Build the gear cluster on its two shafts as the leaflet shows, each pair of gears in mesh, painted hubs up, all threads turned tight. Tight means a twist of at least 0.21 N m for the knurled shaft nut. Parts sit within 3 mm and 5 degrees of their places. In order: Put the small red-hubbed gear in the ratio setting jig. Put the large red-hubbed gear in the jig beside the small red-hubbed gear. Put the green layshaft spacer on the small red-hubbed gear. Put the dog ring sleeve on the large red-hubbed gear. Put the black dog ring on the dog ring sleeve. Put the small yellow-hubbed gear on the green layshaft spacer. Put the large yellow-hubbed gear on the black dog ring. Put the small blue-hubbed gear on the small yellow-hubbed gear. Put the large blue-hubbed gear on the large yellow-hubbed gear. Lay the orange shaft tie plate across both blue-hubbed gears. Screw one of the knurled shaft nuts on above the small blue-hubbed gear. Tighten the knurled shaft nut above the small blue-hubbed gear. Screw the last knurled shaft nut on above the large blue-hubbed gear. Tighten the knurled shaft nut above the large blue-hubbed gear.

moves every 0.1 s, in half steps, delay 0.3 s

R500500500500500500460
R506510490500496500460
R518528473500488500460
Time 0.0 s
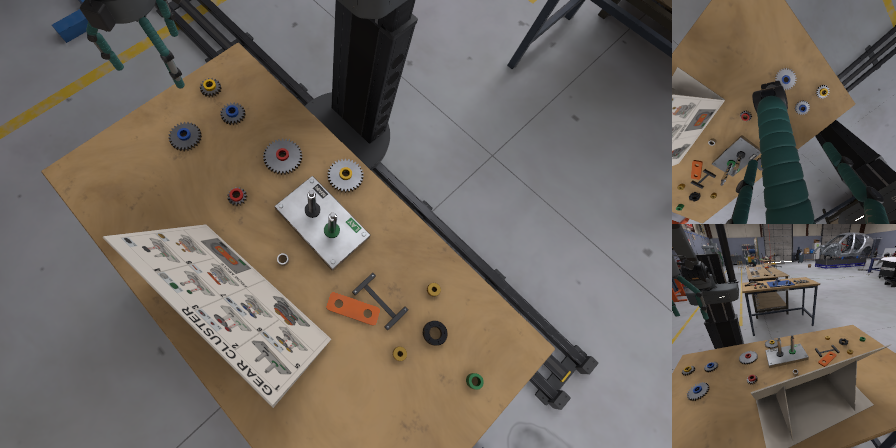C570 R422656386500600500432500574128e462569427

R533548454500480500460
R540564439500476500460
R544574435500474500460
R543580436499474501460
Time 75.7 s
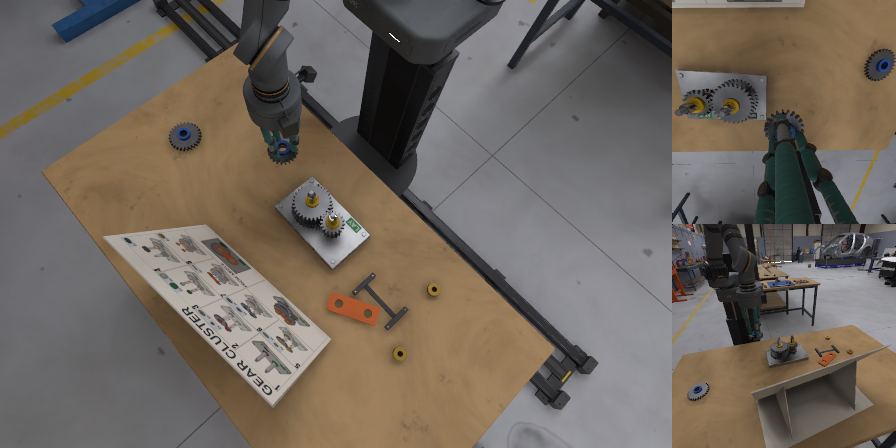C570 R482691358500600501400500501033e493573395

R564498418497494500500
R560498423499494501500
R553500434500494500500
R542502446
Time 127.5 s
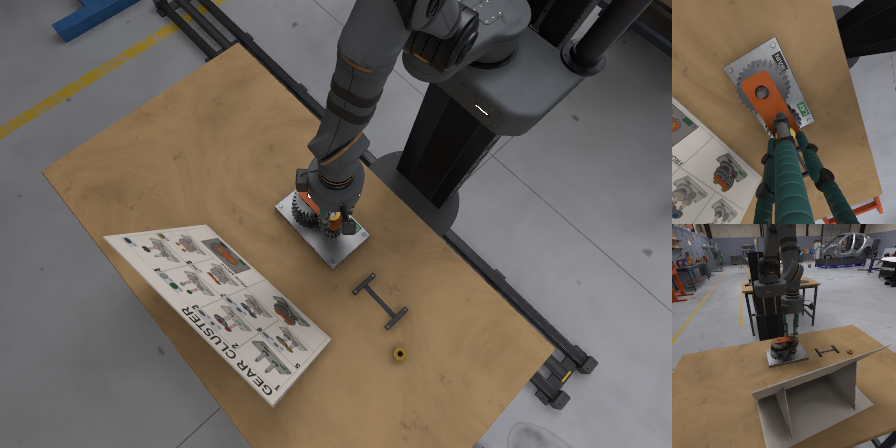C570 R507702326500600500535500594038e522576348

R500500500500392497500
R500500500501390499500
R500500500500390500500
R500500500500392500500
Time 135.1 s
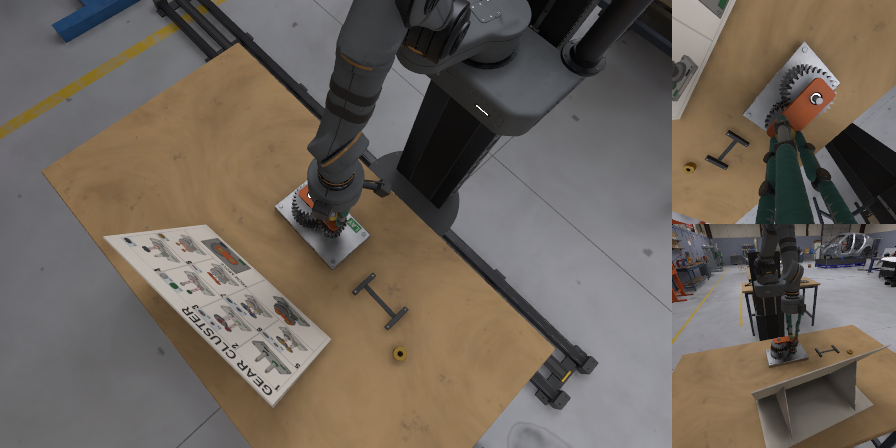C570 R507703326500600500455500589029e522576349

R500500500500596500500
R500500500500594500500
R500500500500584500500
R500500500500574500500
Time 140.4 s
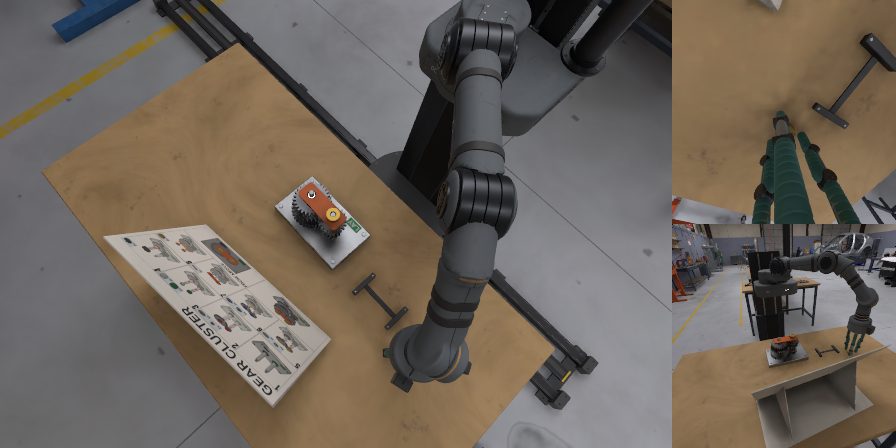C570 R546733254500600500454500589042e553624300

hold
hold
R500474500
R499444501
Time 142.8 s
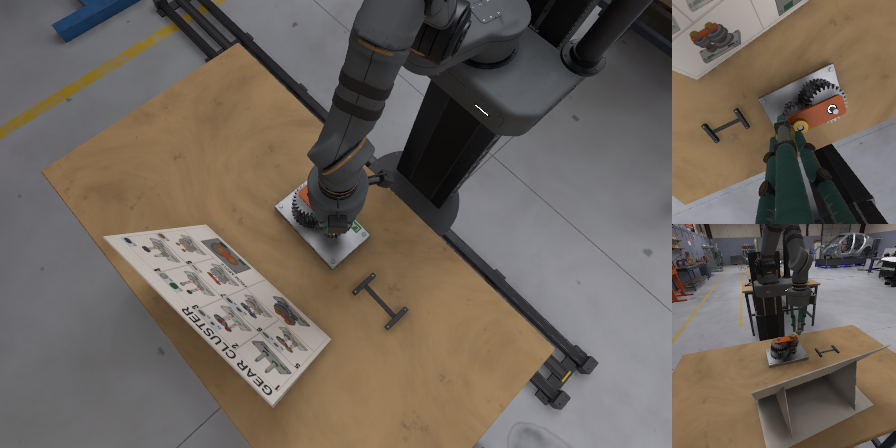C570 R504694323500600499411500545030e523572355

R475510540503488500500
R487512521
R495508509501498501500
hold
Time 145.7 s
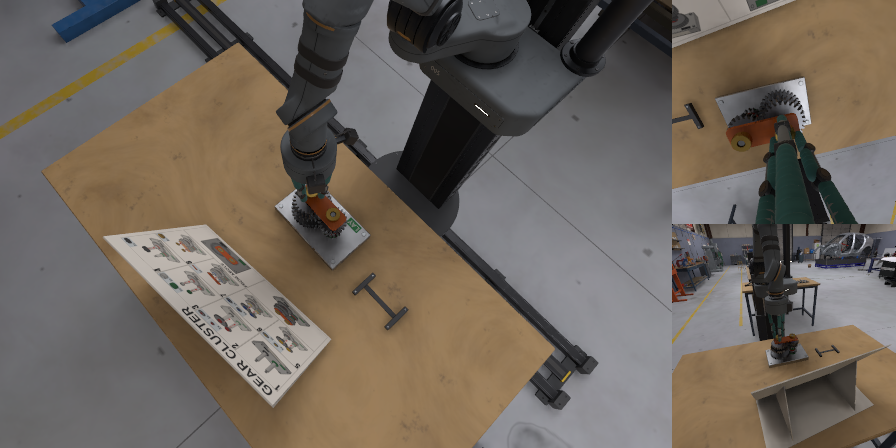C570 R495701340500600500405500530030e514576361

R501500499500542500504
R501500499500586500500
R501500499500600500500
R501500499500600500500
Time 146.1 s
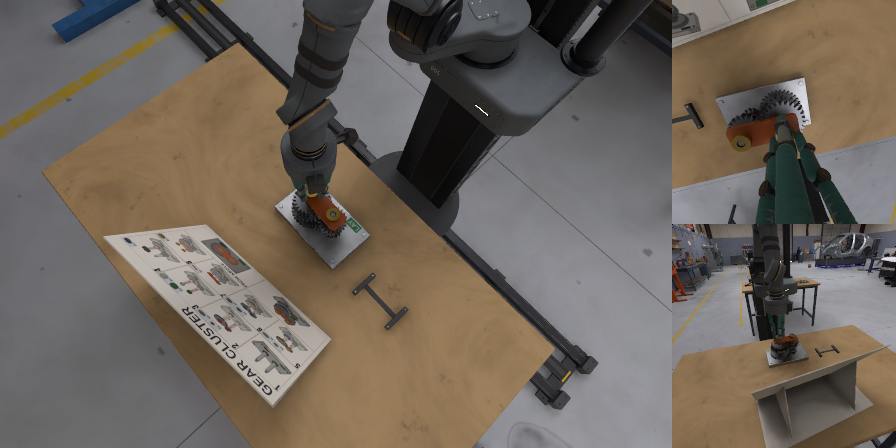C570 R495701340500600500409500542030e514576360

R501500499500602500500
R501500499499602501500
R501500499499600501500
R501500499500600500500
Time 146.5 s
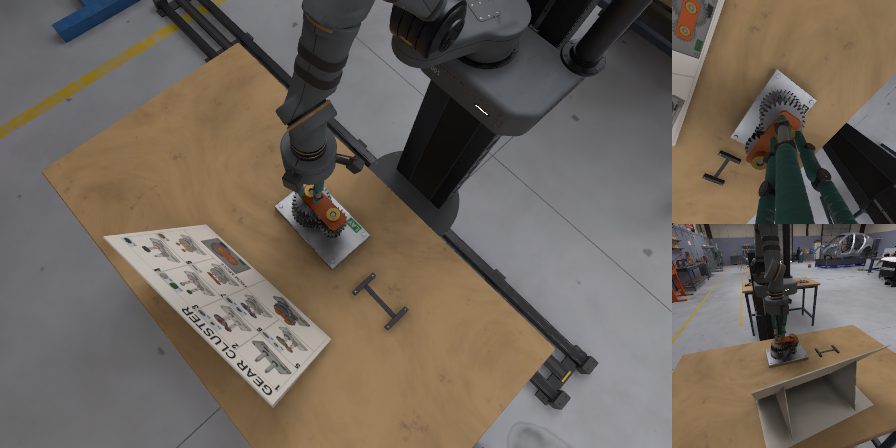C570 R495701340500600500465500594030e514575359

R501500499500602500500
R501500499500602500500
R501500499500602500500
R501500499500600500500
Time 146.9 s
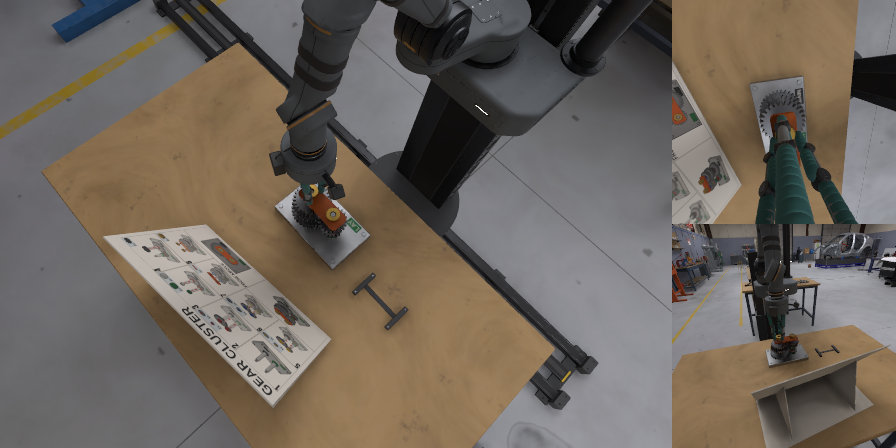C570 R495701339500600500540500592030e515575357

R501500499500600500500
R501500499500602500500
R501500499500602500500
R501500499500602500500
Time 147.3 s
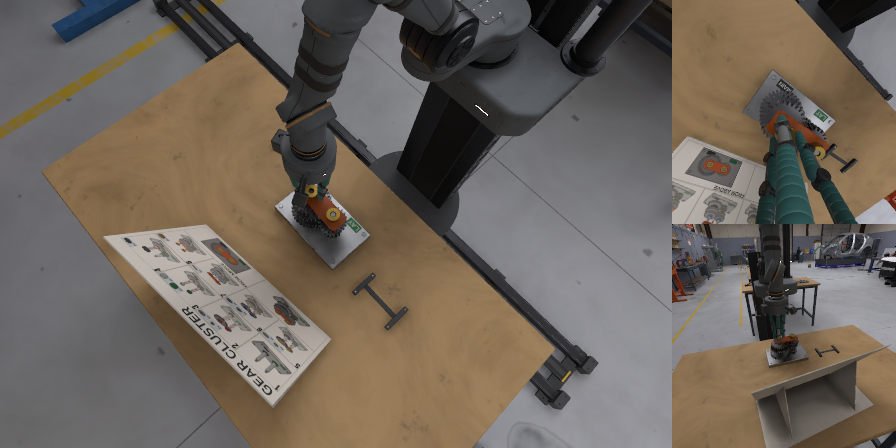C570 R495701339500600500593500537030e515575356

R501500499500602500500
R501500499500594500500
R501500499500558500500
hold
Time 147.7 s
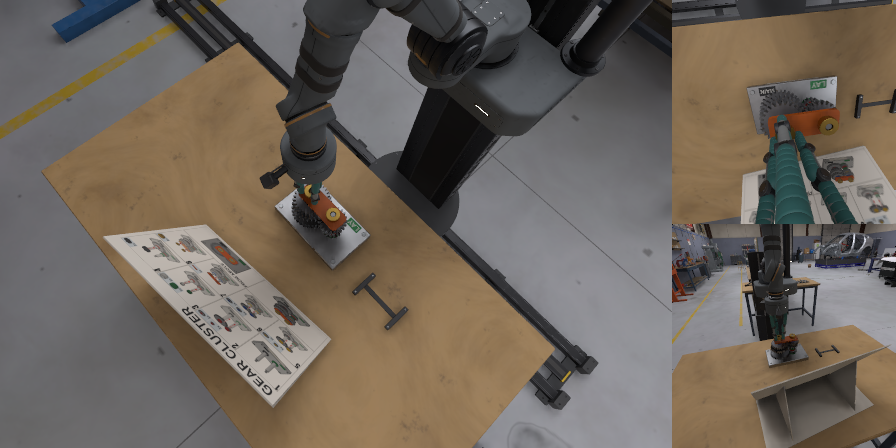C570 R495701339500600500592500461030e517575354

hold
hold
R501500499500506500510
R501500499500502500508
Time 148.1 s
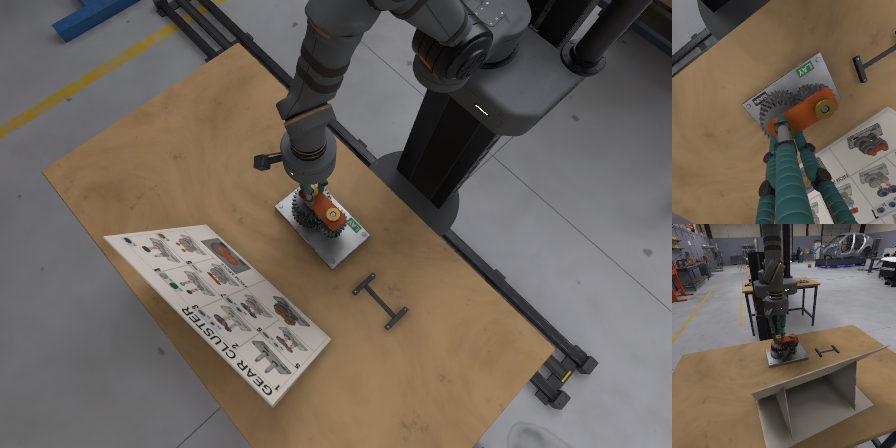C570 R495701339500600500579500439030e517575354

R501500499500460500500
R500500500500414500500
R499500501500394500500
R499500501500392500500
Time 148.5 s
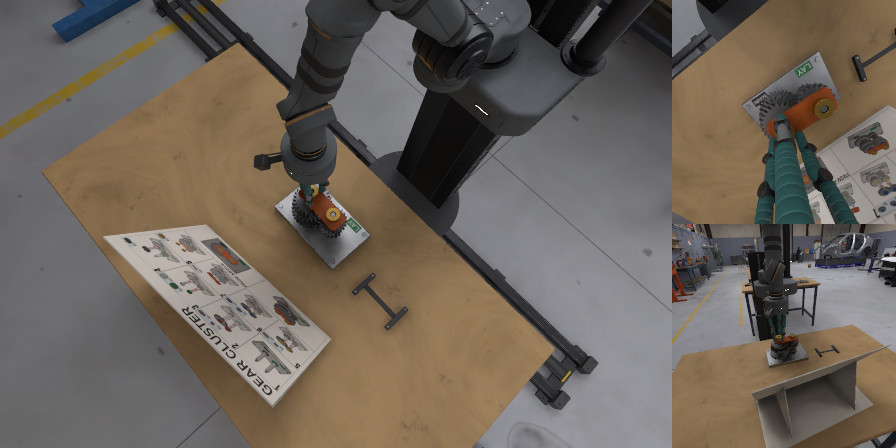C570 R495701339500600500585500448038e517575354

R500500500500392500500
R500500500500390500500
R500500500499390499500
R500500500499392499500
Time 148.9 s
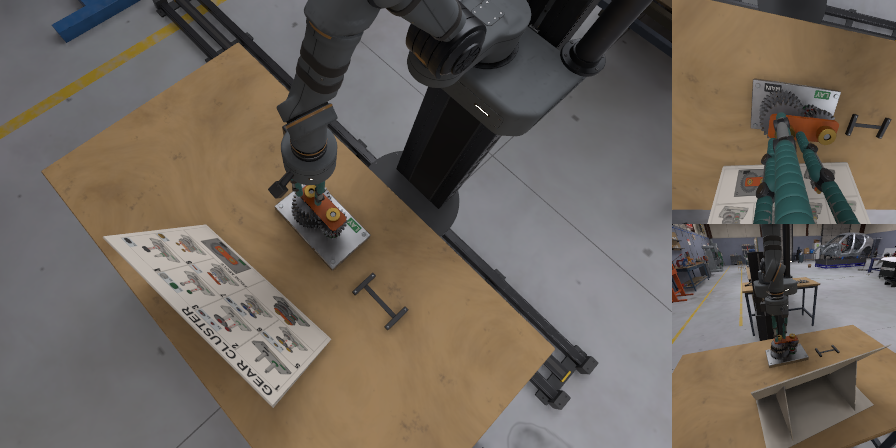C570 R495701339500600500596500526038e516575355

R500500500500392500500
R500500500500392500500
R499500499500392500500
R500500500500390500500
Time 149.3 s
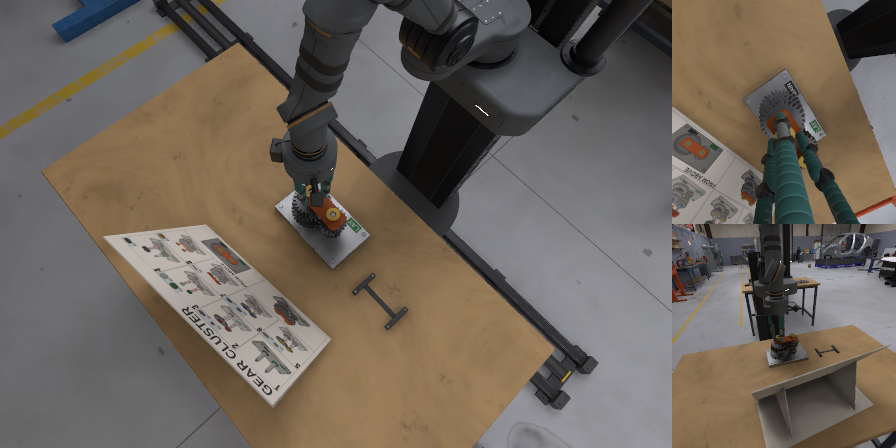C570 R495701339500600500545500589038e515575356

R500500500501390499500
R500500500501392499500
R500500500499392499500
R500500500499392499500
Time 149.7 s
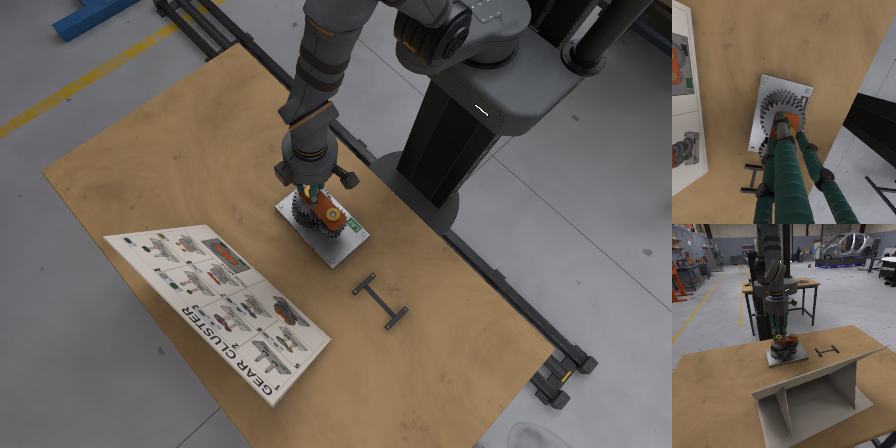C570 R495701339499600500463499593038e515575358

R499500501500390500500
R500500500500390500500
R500500500501392499500
R500500500501392499500
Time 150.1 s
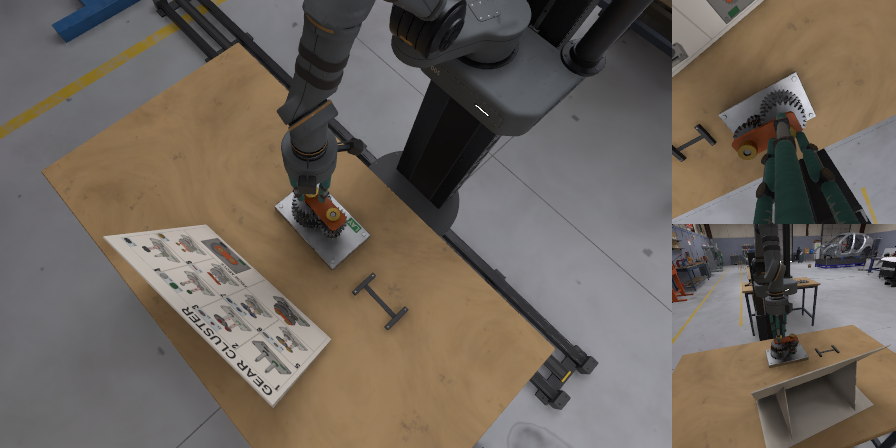C570 R495701339500600500406500535038e514575360

R500500500500390500500
R500500500500398500485
R500500500500432500500
R500500500500476500500
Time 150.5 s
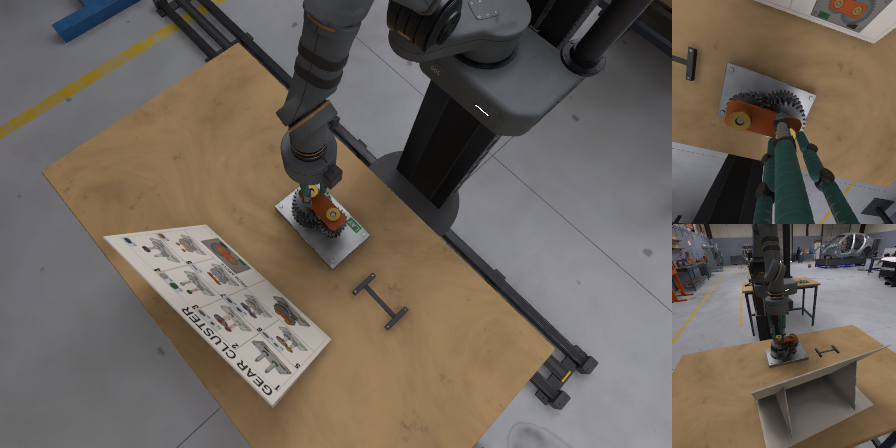C570 R495701339500600500411500454038e514576361

R500500500500536500500
R501500499499586499500
R501500499499608499500
R501500499500610500500e500500500
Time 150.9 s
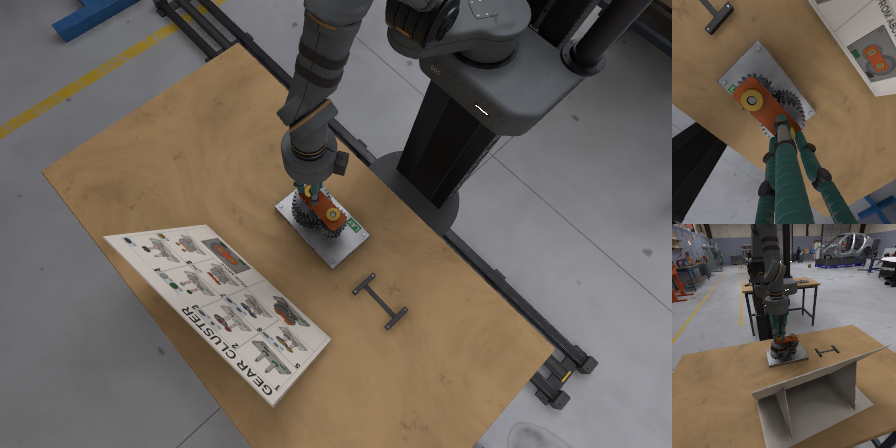C570 R495701340500600500421500438031e514576361

R501500499500610500500
R501500499500608500500
R501500499500608500500
R501500499500610500500
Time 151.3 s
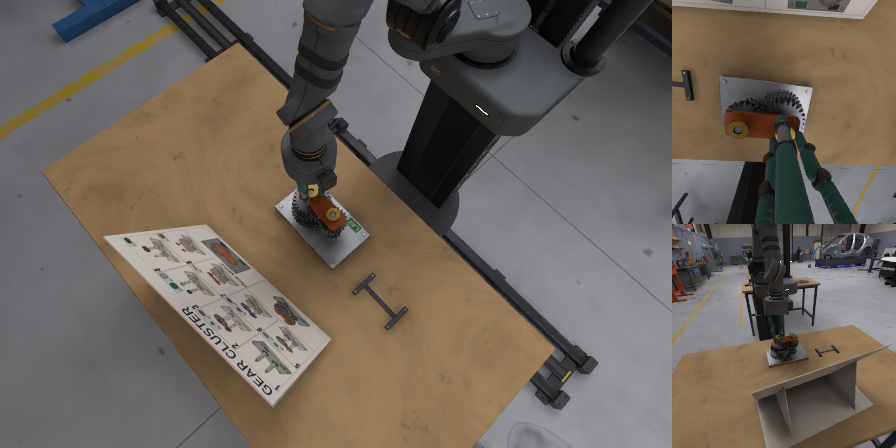C570 R495701340500600500401500517030e514576361

R501500499500610500500
R501500499499610501500
R501500499499608501500
R501500499500608500500
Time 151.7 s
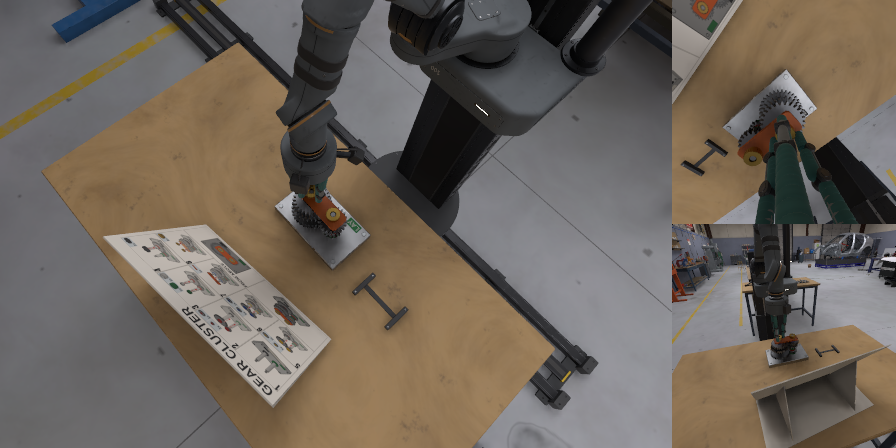C570 R495702340500600500446500584030e514575359

R501500499500610500500
R501500499499610501500
R501500499500610500500
R501500499500608500500
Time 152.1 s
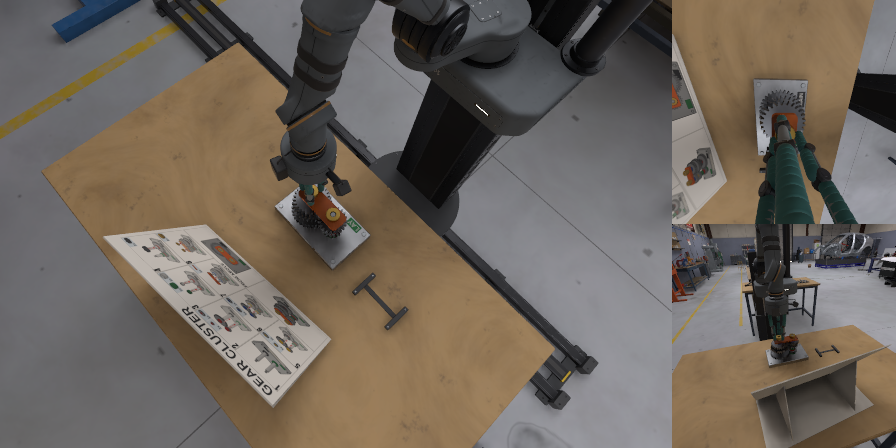C570 R495702339500600500527500596030e514575358

R501500499500608500500
R501500499500610500500
R501500499500610500500
R501500499500610500500
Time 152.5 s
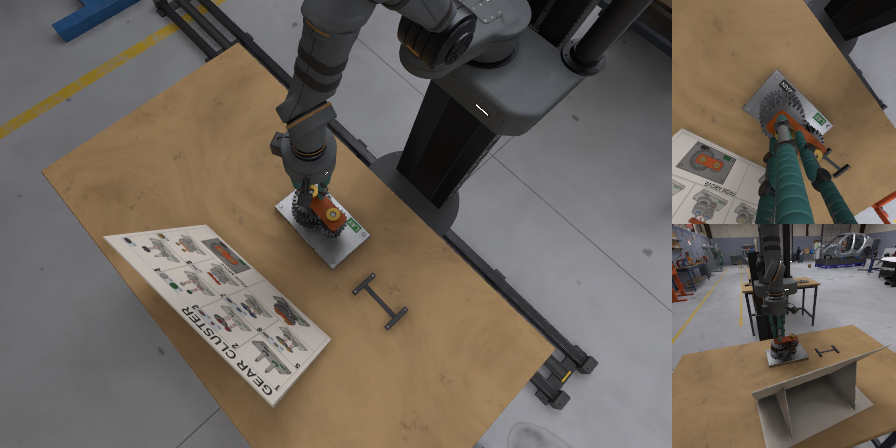C570 R495702339500600500589500545030e515575356

R501500499500610500500
R501500499500602500500
R501500499500562500500
R501500499500520500500
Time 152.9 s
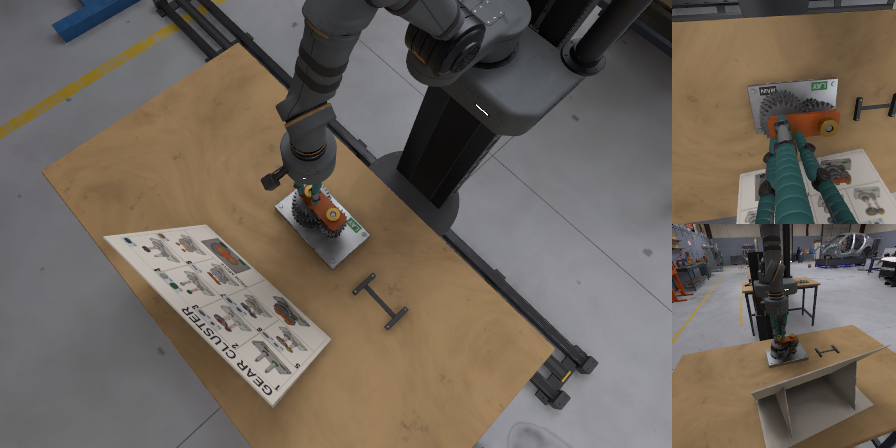C570 R495702339500600500593500463030e516575355

hold
hold
R501500499500506500510
R501500499500502500507
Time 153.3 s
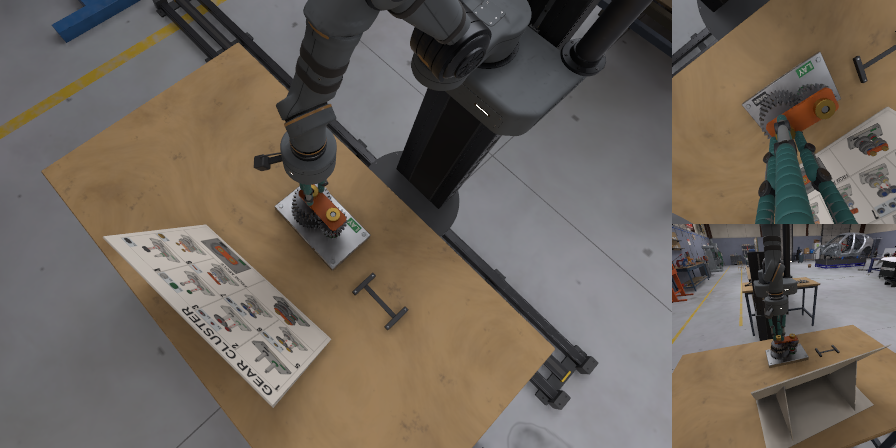C570 R495702339500600500579500439030e517575354

R501500499500460500500
R500500500500414500500
R499500501500396500500
R499500501500392500500
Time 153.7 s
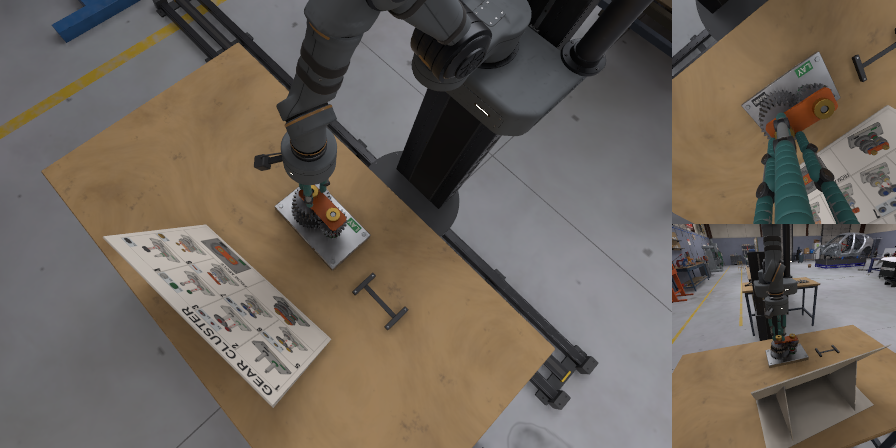C570 R495702339500600500585500448037e517575354

R500500500500390500500
R500500500500390500500
R500500500499392499500
R500500500499392499500
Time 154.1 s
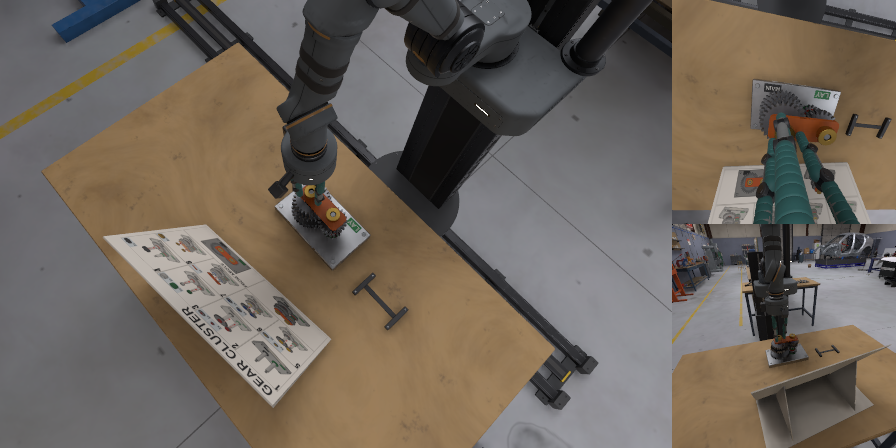C570 R495702339500600500596500527037e516575355

R497500500500390500500
R500500500500390500500
R500500500500392500500
R500500500500392500500
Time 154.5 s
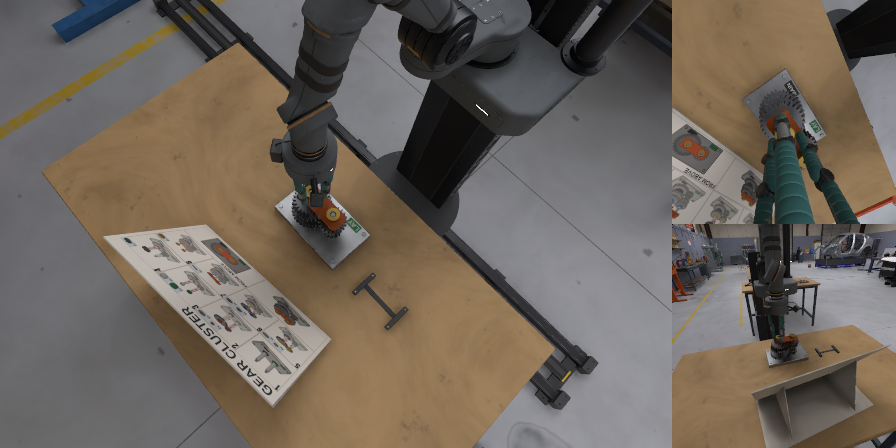C570 R495702339500600500545500590037e515575356

R500500500500390497500
R500500500500390497500
R500500500500392500500
R500500500500392500500
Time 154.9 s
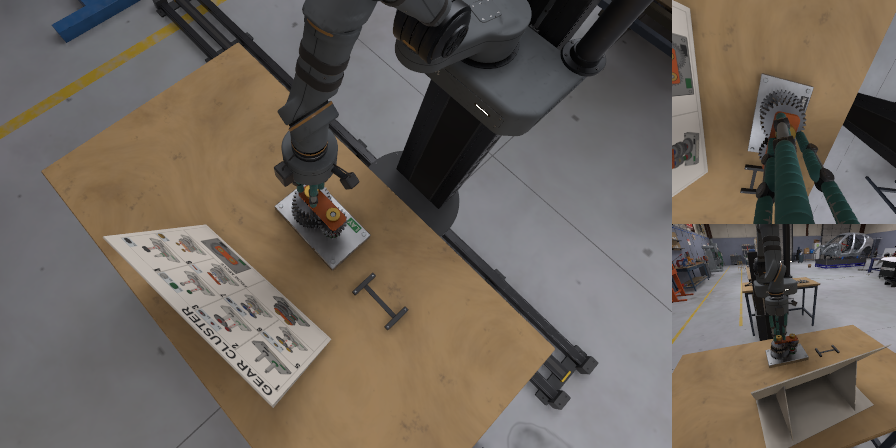C570 R495702339500600500463500593037e514575358

R500500500500392500500
R500500500500390500500
R500500500500390500500
R500500500501392499500
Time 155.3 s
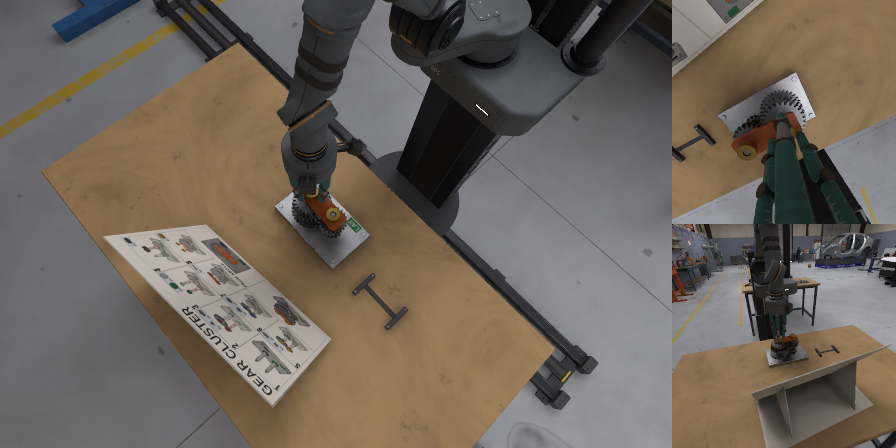C570 R495702339500600500406500535037e514576360

R500500500501392499500
R500500500500398500485
R500500500499432499500
hold
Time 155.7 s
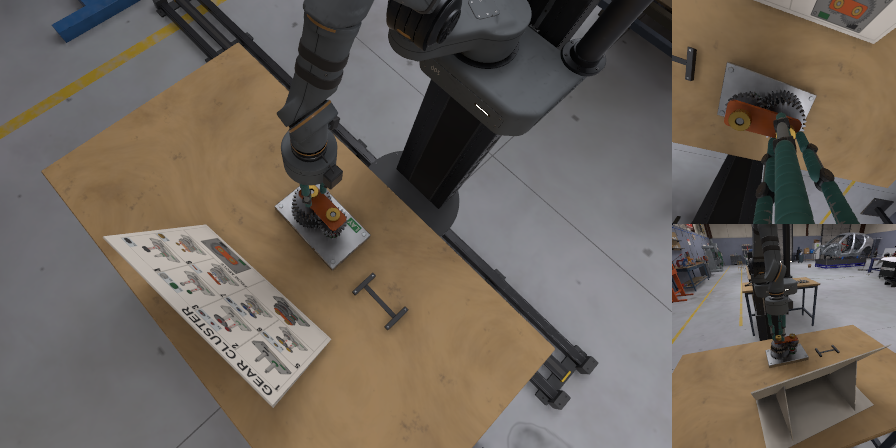C570 R495702339500600500411500454037e514576361

R500500500500536500500
R501500499500586500500
R501500499500606500500
R501500499500610500500
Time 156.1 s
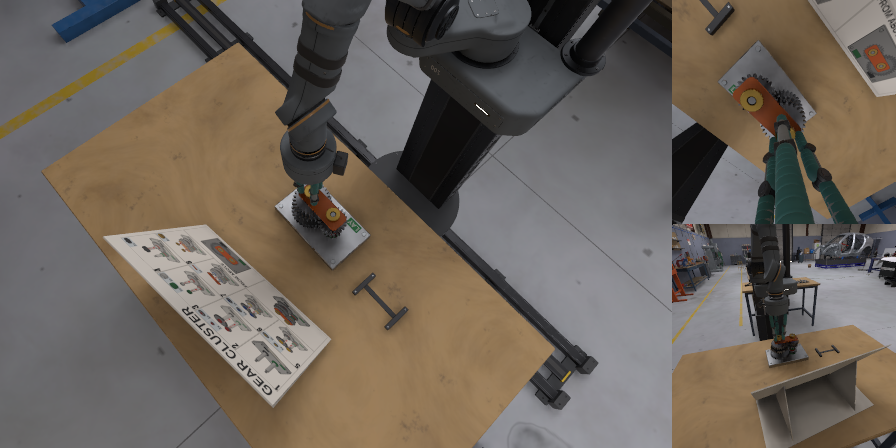C570 R495702339500600500421500439031e513576362

R501500499500612500500
R501500499500610500500e501500499
R501500499500610500500
R501500499500610500500
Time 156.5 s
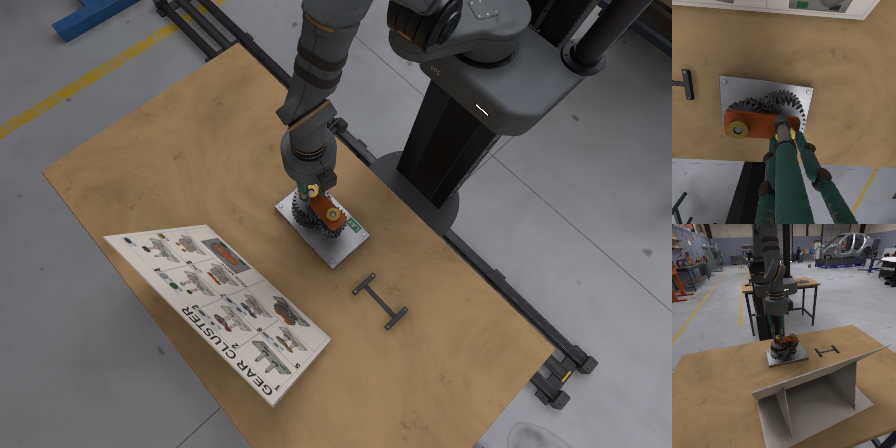C570 R495702340500600500401500516031e514576360

R501500499500610500500
R501500499500610500500
R501500499500608500500
R501500499500608500500
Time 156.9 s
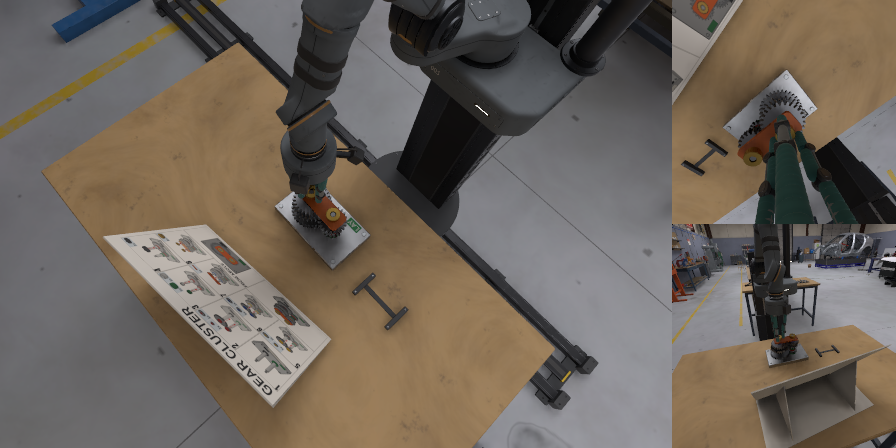C570 R495702340500600500446500584031e514575359

R501500499500610500500
R501500499500610500500
R501500499500610500500
R501500499500610500500
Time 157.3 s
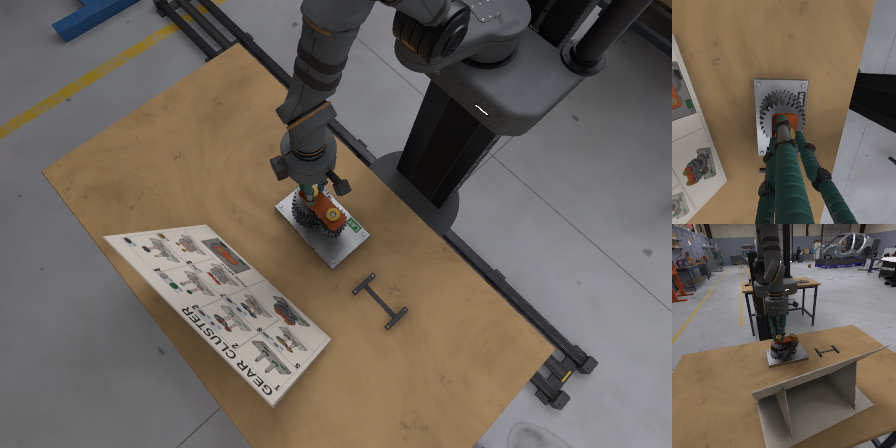C570 R495702340500600500527500596031e514575357

R501500499500608500500
R501500499500608500500
R501500499500610500500
R501500499500610500500
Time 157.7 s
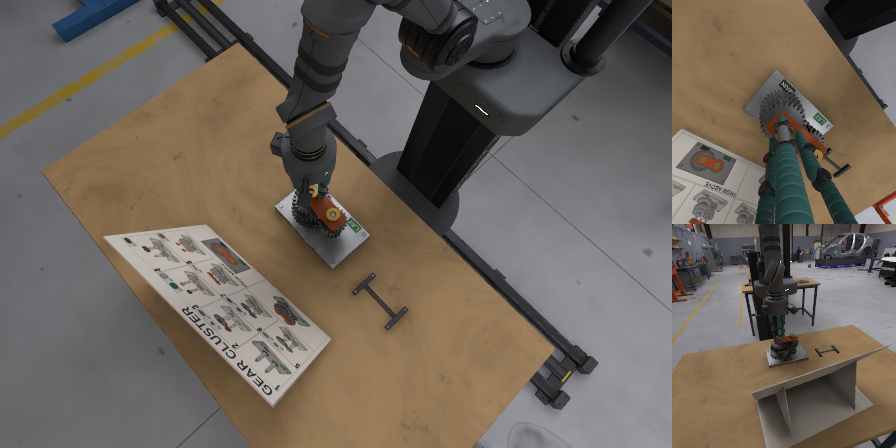C570 R495702340500600500589500545031e515575356

R501500499500610500500
R501500499500602500500
R501500499500562500500
R501500499500520500500
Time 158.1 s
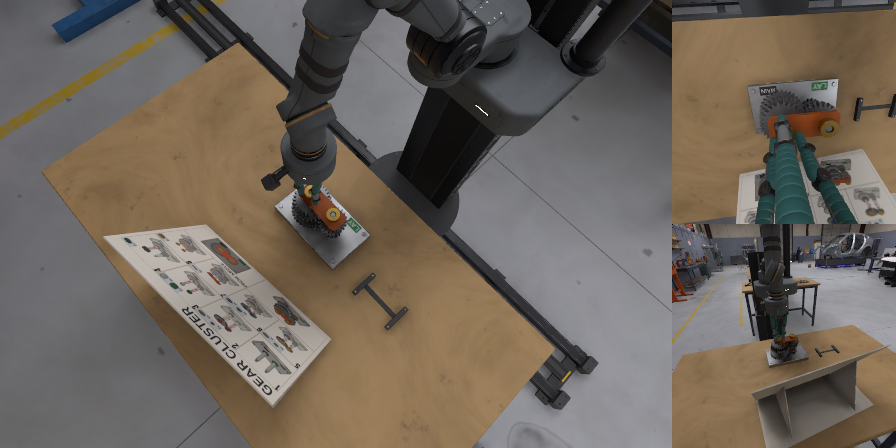C570 R495702339500600500593500463031e516575354

hold
R501500499500500500500
hold
R501500499500500500510
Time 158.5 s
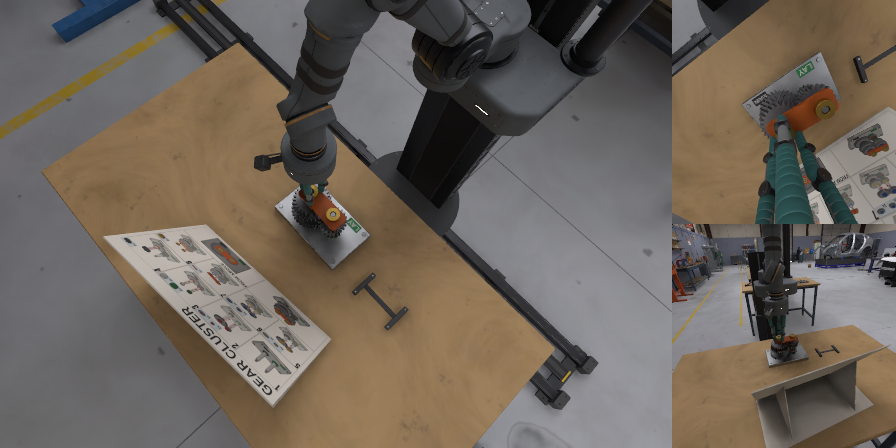C570 R495702339500600500579500439031e517575354

R501500499500506500507
R500500500500502500500
R500500500500460500500
R500500500500414500500
R499500501500394500500
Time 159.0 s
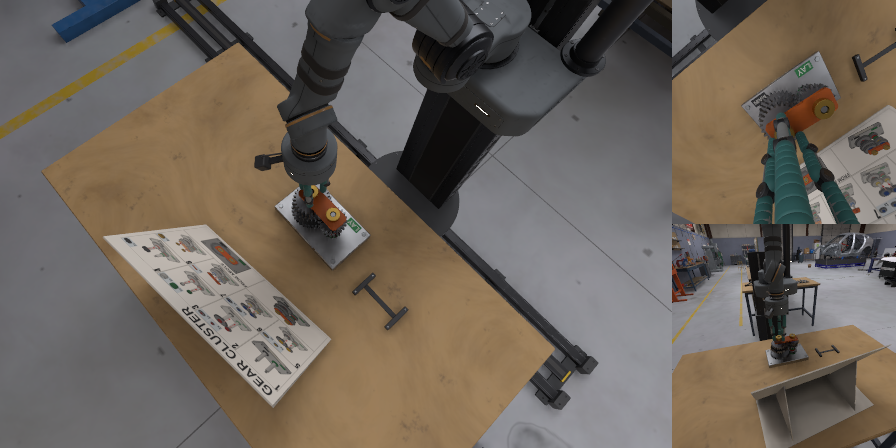C570 R495702339500600500578500438038e517575354

R499500501500392500500
R500500500500392500500
R500500500500390500500
R500500500499390499500
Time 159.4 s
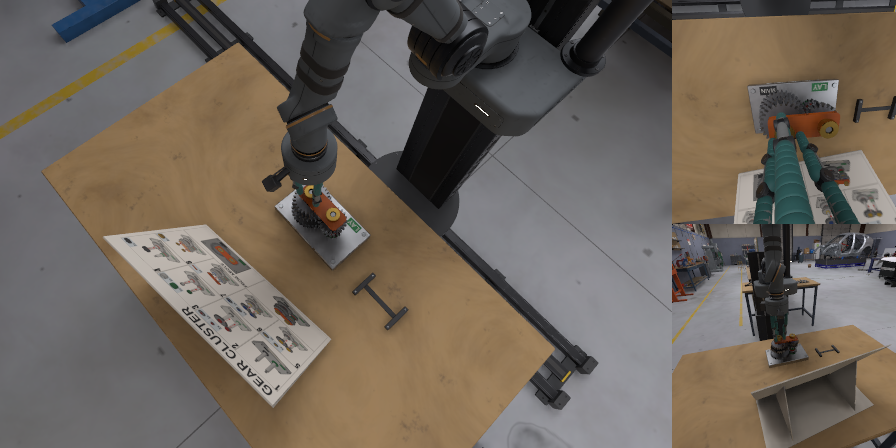C570 R495702339500600500600500506038e516575355

R500500500499392499500
R499500499500392500500
R500500500500390500500
R500500500500390500500
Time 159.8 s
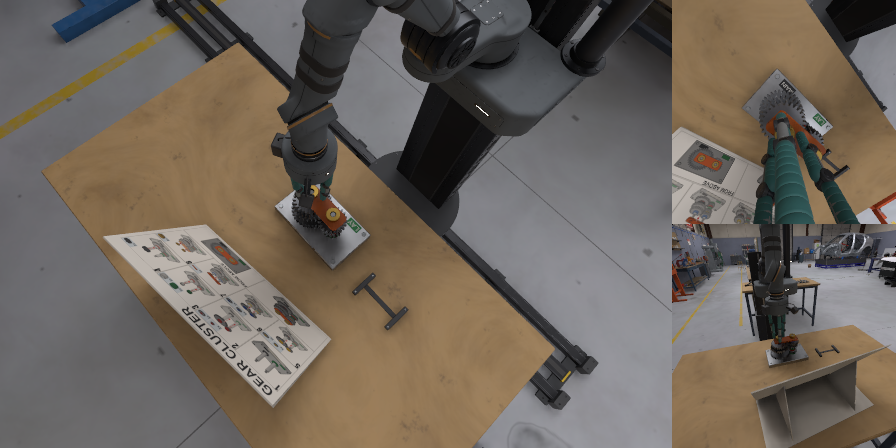C570 R495702339500600500562500578038e515575356

R500500500500392500500
R500500500501392499500
R500500500501392499500e494506516
R500500500499390499500
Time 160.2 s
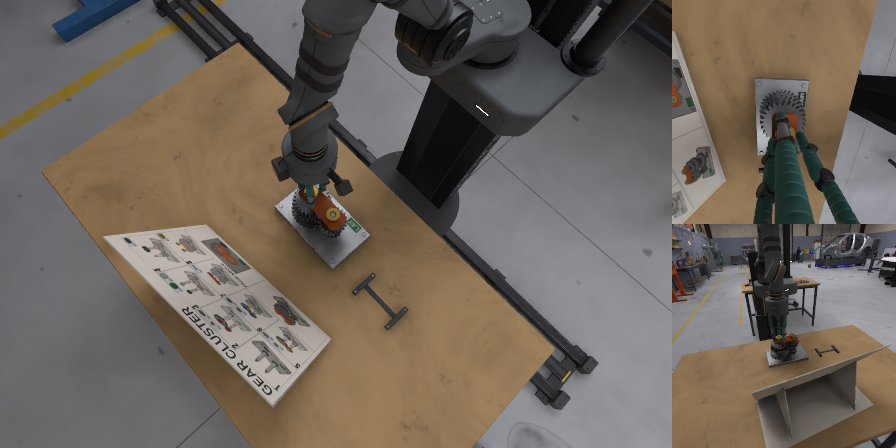C570 R495702339499600500484500599038e514575357

R500500503499390499500
R500500500500392500500
R500500497500392500500
R500500500501390499500
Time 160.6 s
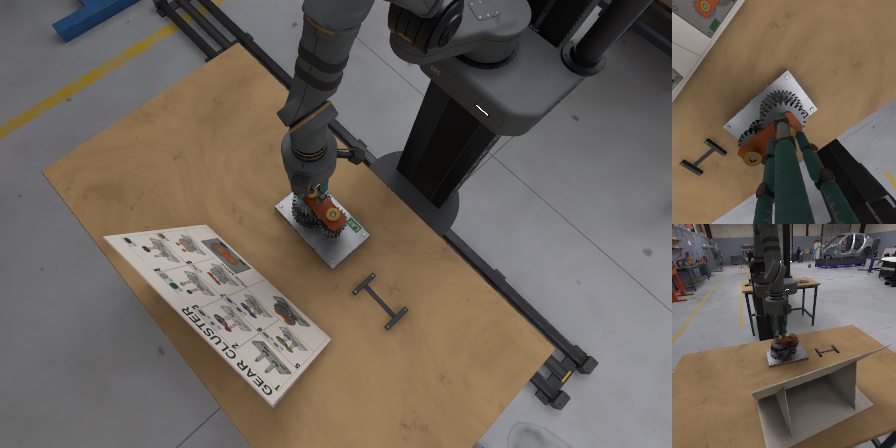C570 R495702340500600500416500554038e514576360

R500500503501390499500
R500500500500392500500
R499500499500398500485
R500500500500432500500
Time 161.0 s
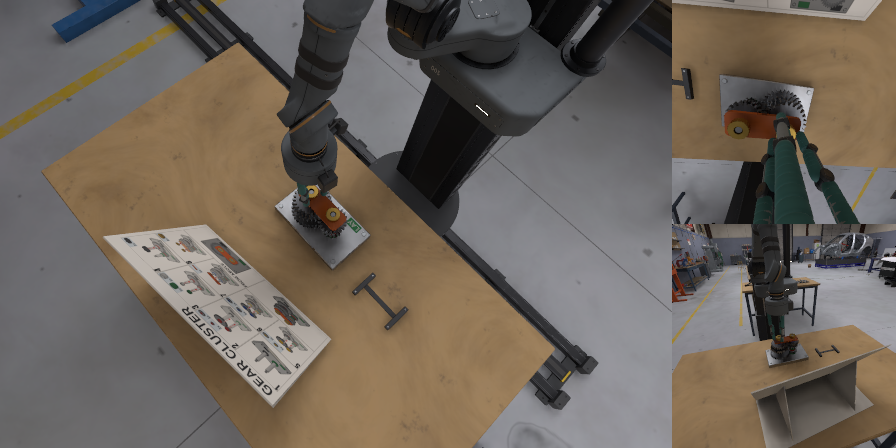C570 R495702339500600500404500473038e513577362

R500500500
R500500500499536499500
R501500499499586499500
R501500499500606500492
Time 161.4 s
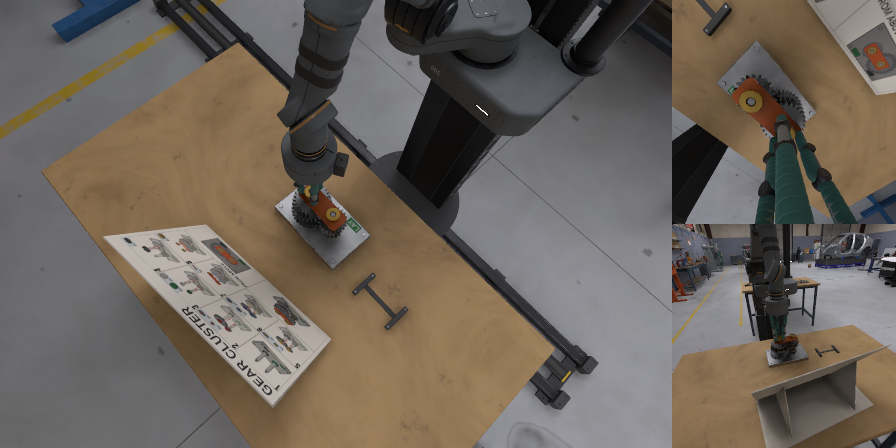C570 R495702340500600500429500430030e514577362

R501500499500610500500
R501500499500610500500
R501500499500610500500
R501500499500610500500
